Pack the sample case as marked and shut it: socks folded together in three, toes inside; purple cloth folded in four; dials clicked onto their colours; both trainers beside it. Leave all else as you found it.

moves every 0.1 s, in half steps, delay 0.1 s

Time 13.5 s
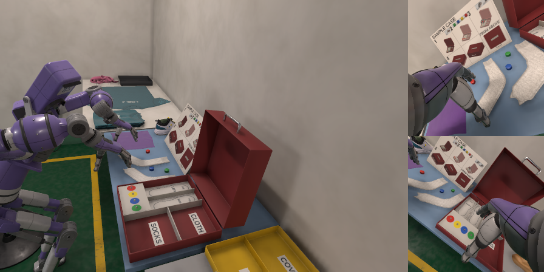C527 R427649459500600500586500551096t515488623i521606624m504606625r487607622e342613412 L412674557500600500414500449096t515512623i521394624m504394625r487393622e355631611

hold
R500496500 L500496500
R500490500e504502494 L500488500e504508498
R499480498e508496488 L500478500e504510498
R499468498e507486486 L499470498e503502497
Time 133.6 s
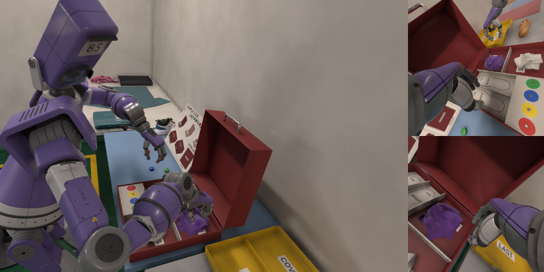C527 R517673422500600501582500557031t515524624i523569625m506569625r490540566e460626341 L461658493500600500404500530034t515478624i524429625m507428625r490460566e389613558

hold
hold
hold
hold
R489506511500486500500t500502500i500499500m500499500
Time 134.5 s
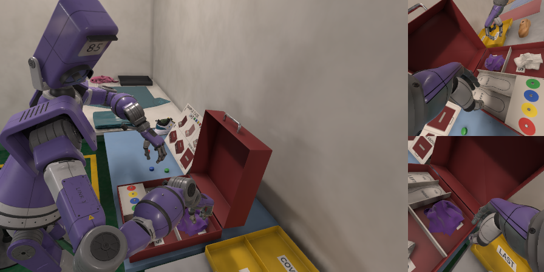C527 R514675424501600501569499572025t515528624i523568625m506568625r490540566e460625341 L461658493500600500404500530034t515478624i524429625m507428625r490460566e389613558

R476516525502462499500
R475518523502462499500
R475516523502464499500
R475518523503464501500
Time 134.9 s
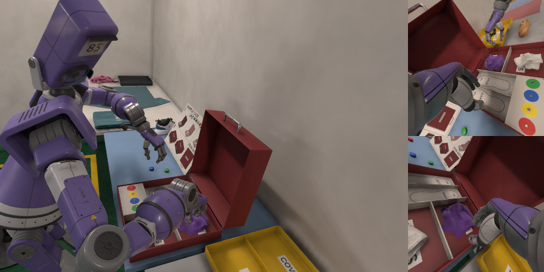C527 R509678429501600502547497588028t515525624i523568625m506568625r490540566e461626342 L461658493500600500404500530034t515478624i524429625m507428625r490460566e389613558

R476518525503462501500
R476516525502462499500
R475516523502464499500
R477518523502464499500
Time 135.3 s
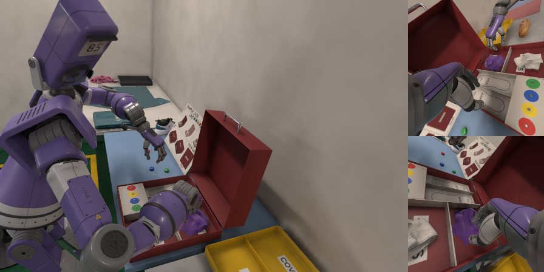C527 R503682435500600504522496597028t515525624i523568625m506568625r490540566e463629346 L461658493500600500404500530034t515478624i524429625m507428625r490460566e389613558

R478522520502464499500
R480526519502468499500
R485532515502474499500
R489544511500484500500
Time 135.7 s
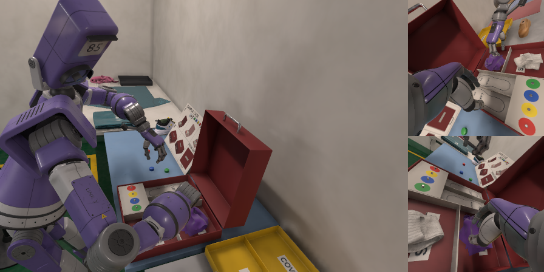C527 R499687439500600505498495600028t515525624i523568625m506568625r490540566e464632350 L461658493500600500404500530034t515478624i524429625m507428625r490460566e389613558

R493556505
R496556502500500500500
R498550501
R500536500
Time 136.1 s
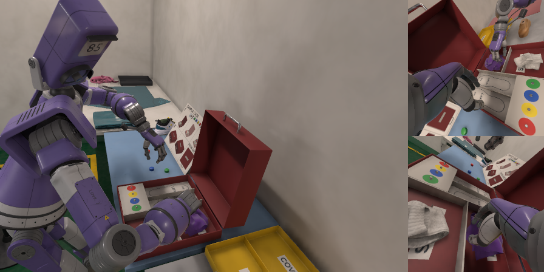C527 R498698440499600505493495600028t515525624i523568625m506568625r490540566e463637353 L461658493500600500404500530034t515478624i524429625m507428625r490460566e389613558

R500524500
R500514500
hold
hold
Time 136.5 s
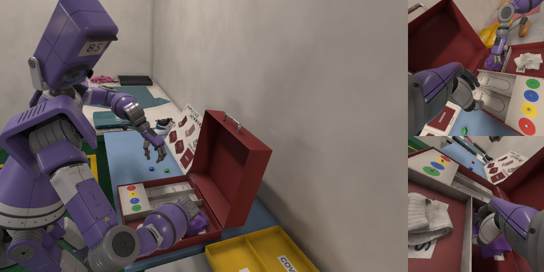C527 R498702440500600506493494600028t515525624i523568625m506568625r490540566e462638354 L461658493500600500404500530034t515478624i524429625m507428625r490460566e389613558

Rm500501500
Rt500502500i500497500m500498500
R500504500t500504500i500495500m500496500
R499504503i500495500
R500504506t500505500i500495500m500495500
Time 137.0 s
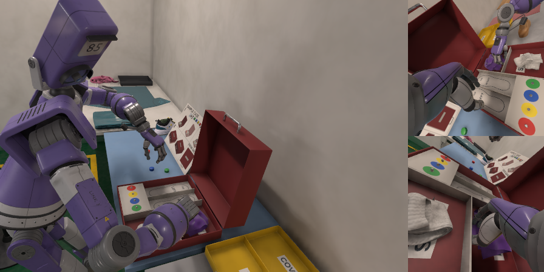C527 R498702440500600505493495600025t515525624i523564625m506565625r490540566e462638354 L461659493500600500404500530034t515478624i524429625m507428625r490460566e389613558

R499504509i500495500m500495500
R499504509t500507500i500495500m500495500
R498504512t500509499i500495500m500495500
R498504512t500511499i500495500m500495500
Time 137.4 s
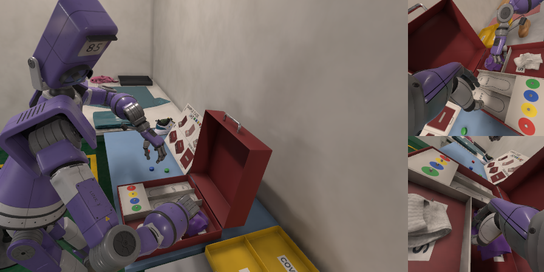C527 R498701441500600505494495600021t515523626i524558626m506560625r490540566e463638355 L461658493500600500404500530034t515478624i524429625m507428625r490460566e389613558

R498504512t500511499i500495500m500495500
R499502509t500510499i500494500m500495500
R499502507t500509499i500494499m500495500
Rt500508499i500494498m500495500
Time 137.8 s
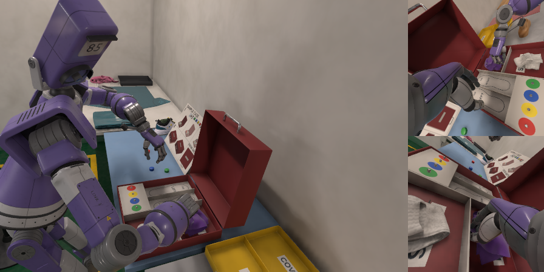C527 R498701443500600505493495600005t515532625i524552626m506553625r490540566e463639357 L461659493500600500404500530034t515478624i524429625m507428625r490460566e389613558

R498504501t501507499m500495500
Rt501507499m500496500
Rt501503500i500501501m500499500
Rt501511497i499498500m499496498r500500499
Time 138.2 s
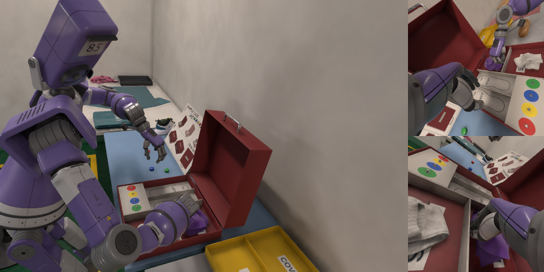C527 R498701444500600506493494600000t514536625i524548624m507549626r490540566e463639357 L461658493500600500404500530034t515478624i524429625m507428625r490460566e389613558

Rt502520493i497493497m499491495r500500497
Rt503525490i496490496m499488494
R500500500500500500500i497491496r500500497
R502494495r500500497
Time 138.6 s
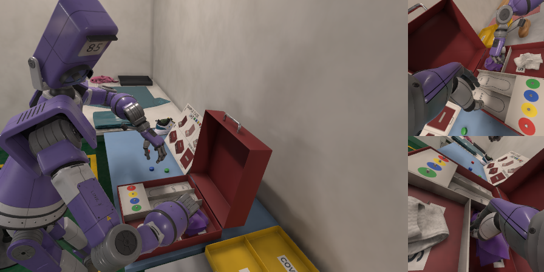C527 R497701444500600506493494600000t514540624i522547624m504548625r490540564e463639357 L461658493500600500404500530034t515478624i524429625m507428625r490460566e389613558

R505488485499500503500m502491495r500500497
R507488475496492502500r500500497
R510492472496480500500r500501497
R514498470496472500500r500501497
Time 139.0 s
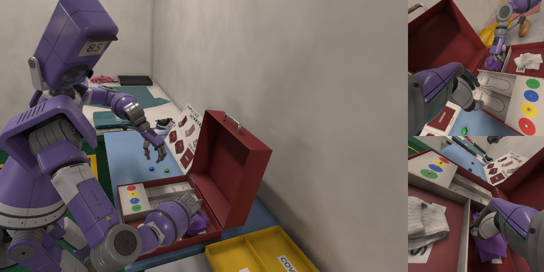C527 R498699440499600504489496599000t519541624i524549625m508547625r490540560e464637355 L461658493500600500404500530034t515478624i524429625m507428625r490460566e389613558

R518498471496472500500
R516500472496474500500r500501498
R512506476496478500500
R507506486496486500500r500501499
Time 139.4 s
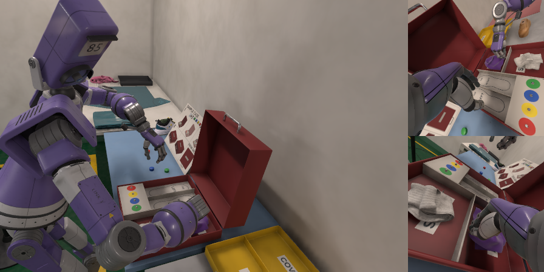C527 R502699434499600501470499595000t519541624i524549625m507547625r490542557e467636357 L461658493500600500404500530034t515478624i524429625m507428625r490460566e389613558

R502504495r500501499
hold
hold
hold
R502500499
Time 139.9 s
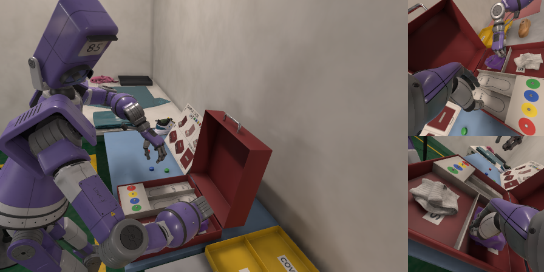C527 R502700432499600499467500594000t519541624i524549625m507546625r490543555e467636357 L461658493500600500404500530034t515478624i524429625m507428625r490460566e389613558

Rt498515493i497494497m498496496r500500502
R501500497t497500498i500506500m499509499r500499505
Rt497485500i501516501m500519500r500498506
R501500497t498480501i501520500m500521501r500499505
R501500497i499517500m500516502r500499505
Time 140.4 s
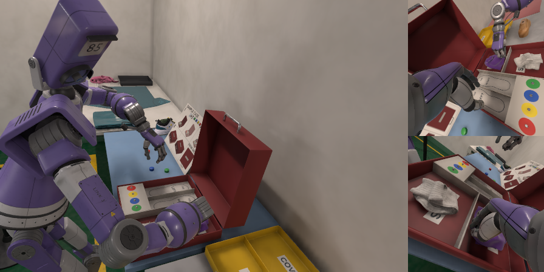C527 R502700432499600499467500594011t516534623i525560626m507560624r490541561e467636357 L461658493500600500404500530034t515478624i524429625m507428625r490460566e389613558

R501500497i499508500m500508501r500499504
R501500497i499502500r500499503
R501500497
R500500496
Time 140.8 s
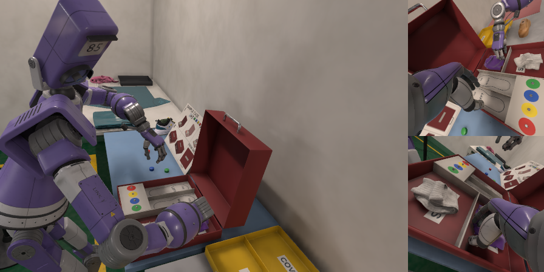C527 R503700432499600499467500594035t515522624i524571626m506571625r490540566e467635357 L461658493500600500404500530034t515478624i524429625m507428625r490460566e389613558

R500502496t500501500
R501500497
R501496497
R501490497
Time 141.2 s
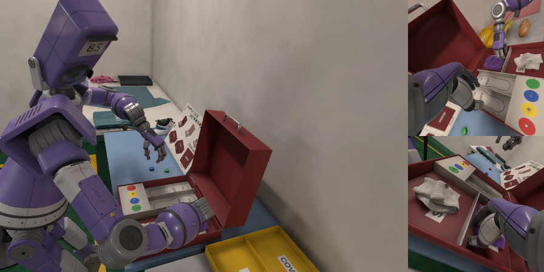C527 R503700431499600499467500594034t515522624i523571626m507571625r490540566e467635357 L461658493500600500404500530034t515478624i524429625m507428625r490460566e389613558

R502468499
R502446499
R502432499
R501434497
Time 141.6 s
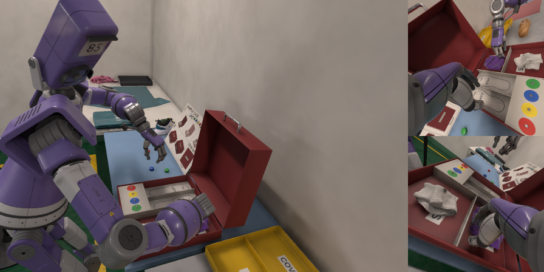C527 R503692431500600499467500594034t515523624i523571626m507571625r490540566e468632354 L461658493500600500404500530034t515478624i524429625m507428625r490460566e389613558

R504444494500506500500
R510458492500516500500
R511474489501526502500
R511482489501534502500
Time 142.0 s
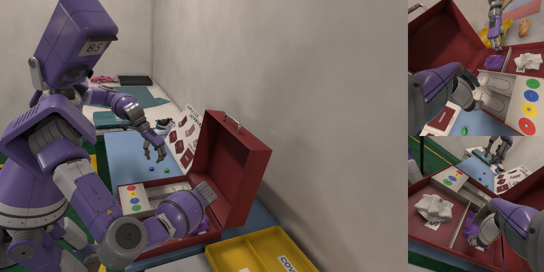C527 R504681429500600499474501597034t515523624i523571626m507571625r490540566e468627350 L461658493500600500404500530034t515478624i524429625m507428625r490460566e389613558

R511486489500538500500
R512486486499540498500
R512488486500540500500
R514488486502540499500e488476472
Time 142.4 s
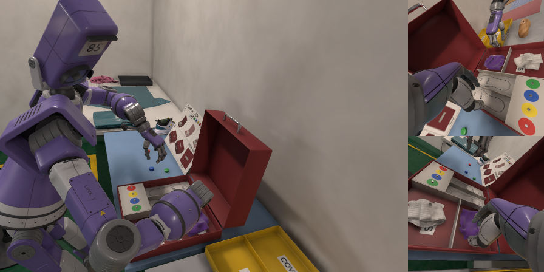C527 R506679427499600499497501600034t515523624i523571626m507571625r490540566e465625346 L461658493500600500404500530034t515478624i524429625m507428625r490460566e389613558

R515490485502540499500
R515488485500540500500
R514488486500540500500
R514488486500540500500
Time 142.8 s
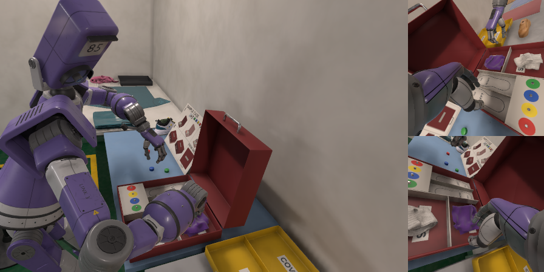C527 R510676424499600500530500595034t515523624i523571626m507571625r490540566e462620340 L461658493500600500404500530034t515478624i524429625m507428625r490460566e389613558

R514488486500540500500
R515488485500540500500
R515488485500540500500
R514490486500538500500
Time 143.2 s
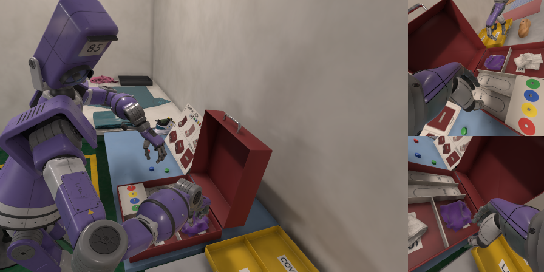C527 R513673421499600500556500583034t515523624i523571626m507571625r490540566e461618337 L461658493500600500404500530034t515478624i524429625m507428625r490460566e389613558

R508494492500524500500
R503498497
hold
hold
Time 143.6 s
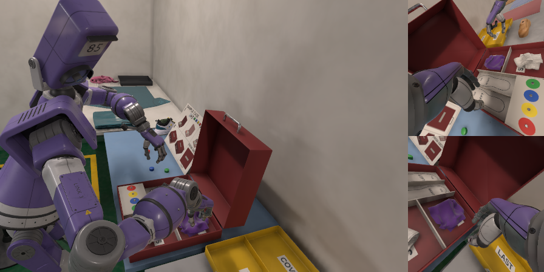C527 R514672419499600500567500574034t515523624i523571626m507571625r490540566e460618337 L461658493500600500404500530034t515478624i524429625m507428625r490460566e389613558

hold
R492506523500502500500t500494500i500506500m500506500
R485514547t500492500i500508500m500508500
R477520575500502500500
R474522589499504498500
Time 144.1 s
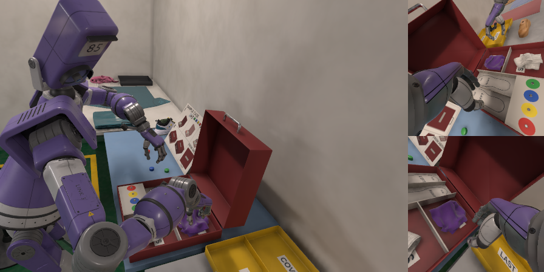C527 R512674425499600500568500574046t515517624i523578626m507578625r490540566e462625342 L461658493500600500404500530034t515478624i524429625m507428625r490460566e389613558

R469526597500506500500
R469528597
R478536583500504500500
R487548566
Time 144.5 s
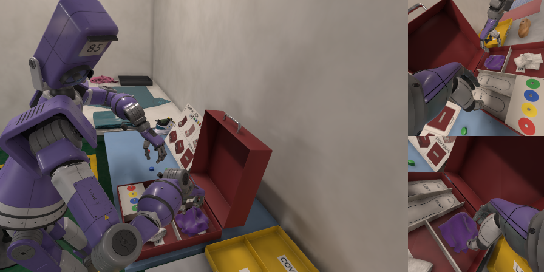C527 R506680445499600500570501571049t515515624i523579626m507579625r490540566e465639358 L461658493500600500404500530034t515478624i524429625m507428625r490460566e389613558

R497554540
R507554521
R514546514
R517540515
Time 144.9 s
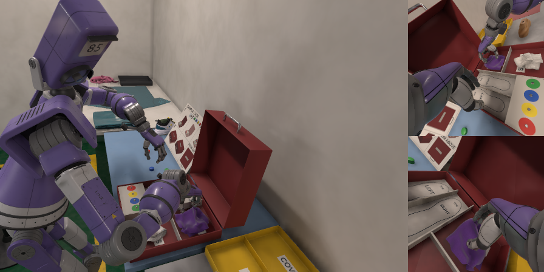C527 R506691453499600500571501571050t515515624i523579626m507579625r490540566e464644366 L461658493500600500404500530034t515478624i524429625m507428625r490460566e389613558

R517534515
R514534514
R509530507
R503526503
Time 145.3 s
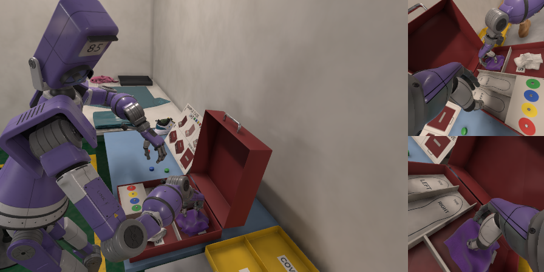C527 R509697456499600500571501571050t515515624i523579626m507579625r490540566e464646369 L461658493500600500404500530034t515478624i524429625m507428625r490460566e389613558

R499516498
hold
hold
hold
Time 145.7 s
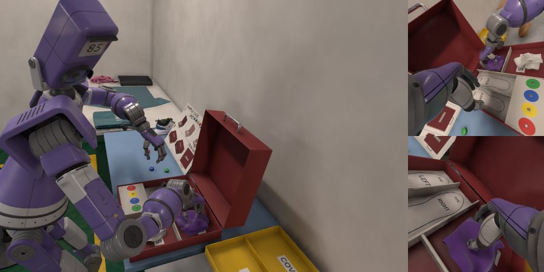C527 R509701456499600501571500571049t515515624i523579626m507579625r490540566e463647370 L461658493500600500404500530034t515478624i524429625m507428625r490460566e389613558

R500476500e509488496
R500450500i501500500e516480491
R502430499e520476492
R501428497
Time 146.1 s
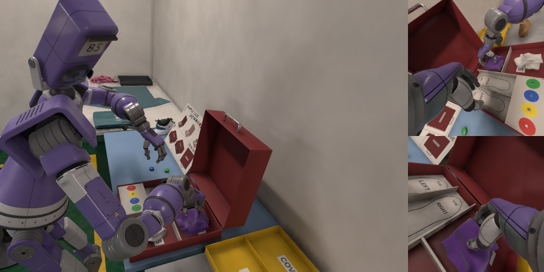C527 R509692456499600500571500571050t515515624i524579626m507579625r490540566e466644368 L461659493500600500404500530034t515478624i524429625m507428625r490460566e389613558

R506430482500496500500
R512438462500490500500i499500500
R521458431500482500500
R528478406500474500500
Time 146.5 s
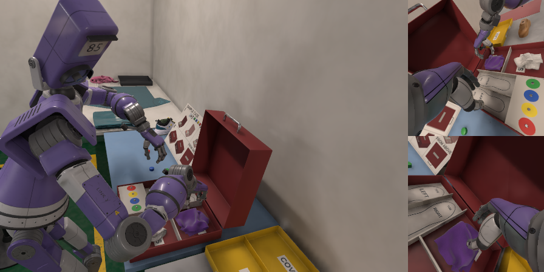C527 R512680449500600500566500575050t515515624i524579626m507579625r490540566e468637360 L461658493500600500404500530034t515478624i524429625m507428625r490460566e389613558

R534492388498470501500
R534496388499470503500
R534494388501470502500
R533494393502472499500
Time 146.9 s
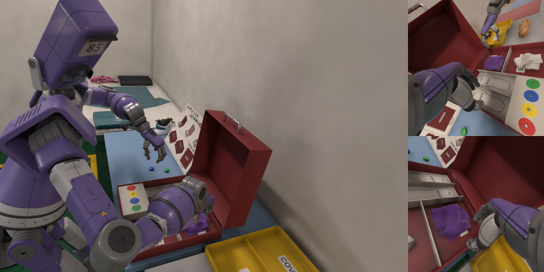C527 R519678425499600500548501588050t515515624i523579626m507579625r490540566e465624344 L461658493500600500404500530034t515478624i524429625m507428625r490460566e389613558

R529494408500476500500
R522496428500480500500
R512498460
R505500485
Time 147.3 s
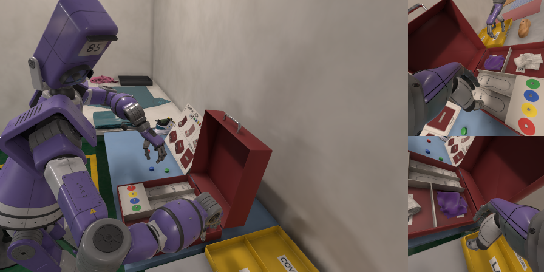C527 R524677410500600500535500594050t515515624i523579626m507579625r490540566e462618339 L461658493500600500404500530034t515478624i524429625m507428625r490460566e389613558

hold
hold
hold
hold
B500502498
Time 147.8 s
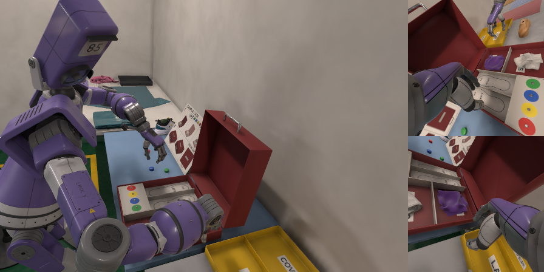C527 R524677410500600500535500594050t515515624i523579626m507579625r490540566e462618339 L461658493500600500404500530034t515478624i524429625m507428625r490460566e389613558

B500505495
B500509492
B500512488
B500516484
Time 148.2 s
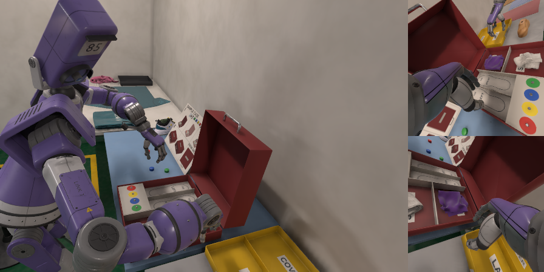C527 R522677410500600500537500593050t515515624i523579626m507579625r490540566e459618340 L461658494500600500405500532034t515478624i524429625m507428625r490460566e391613561

B499520481
B499523478
B500526475
B500528473
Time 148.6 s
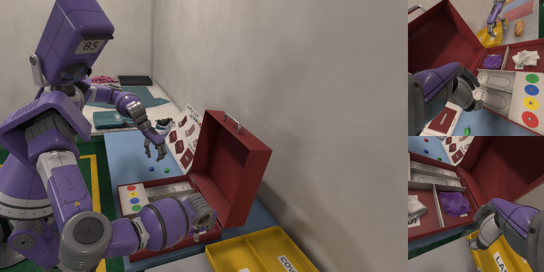C527 R516677410500600500543500590050t515515624i523579626m507579625r490540566e449618344 L461658498500600500407500538034t515478624i524429625m507428625r490460566e395613569

B500531470
B500534467
B500536466
B500537465
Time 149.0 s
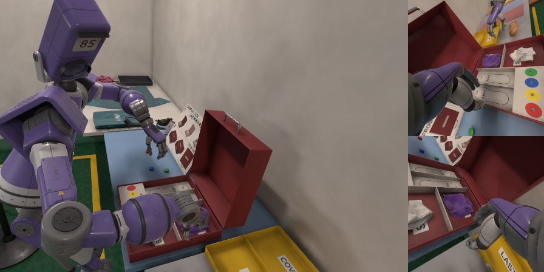C527 R508677411500600500551500586050t515515624i523579626m507579625r490540566e436618352 L462658504500600500411500546034t515478624i524429625m507428625r490460566e402613580

B500538462
B501540461
B501540461
B500541461
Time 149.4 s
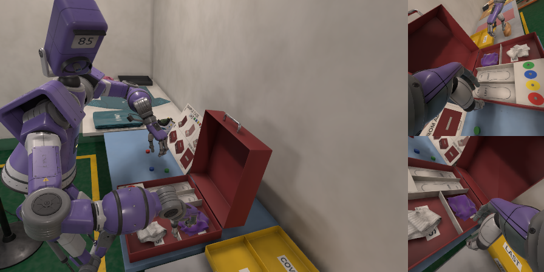C527 R499677413500600500560500580050t515515624i523579626m507579625r490540566e420618362 L463658510500600500417500555034t515478624i524429625m507428625r490460566e412613593

B500541460
B500540461
B500539462
B500538464
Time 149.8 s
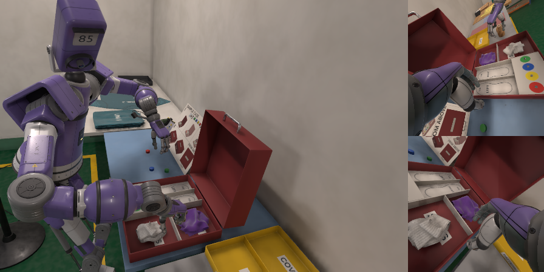C527 R489677416500600500569500572050t515515624i523579626m507579625r490540566e405618375 L465658517500600500424500565034t515478624i524429625m507428625r490460566e424613605

B500536465
B500535465
B500533468
B500531470
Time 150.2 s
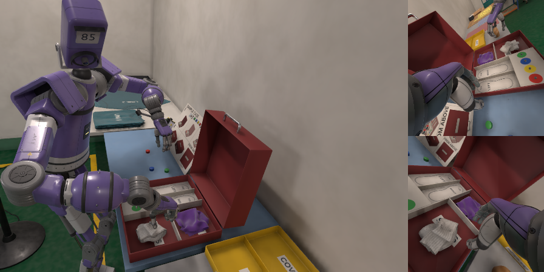C527 R482677420500600500576500565050t515515624i523579626m507579625r490540566e394618387 L467658523500600500431500572034t515478624i524429625m507428625r490460566e435613614

B500528473
B500525476
B500522479
B500519482
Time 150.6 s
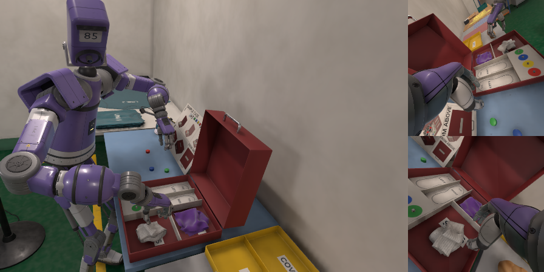C527 R476677423500600500581500559050t515515624i523579626m507579625r490540566e386618397 L469658527500600500436500577034t515478624i524429625m507428625r490460566e444613620

B500515485
B500512488
B500508492
B500505496
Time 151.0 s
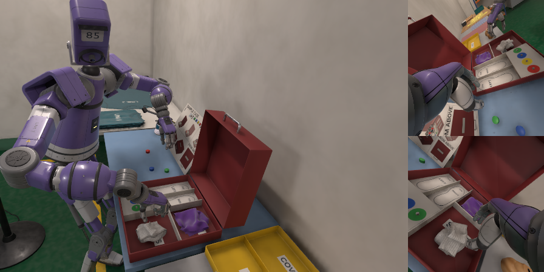C527 R474677425500600500583500556050t515515624i523579626m507579625r490540566e383618402 L471658528500600500439500579034t515478624i524429625m507428625r490460566e449613623

hold
hold
hold
R502512506499498503500t500506500i500494500m500494500
